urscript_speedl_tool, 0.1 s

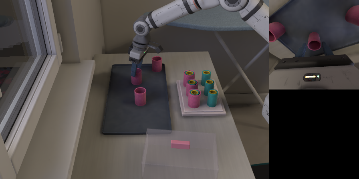R -20 752 1232, -16 98 7, -38 0 -93, 56. Camera 821, -2 57 82, 100 4 0

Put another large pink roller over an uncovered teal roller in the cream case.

speedl(in_tool([0.009, -0.005, 0.031, 0.00, 0.00, 0.00]), a=5)
rq_move(124)
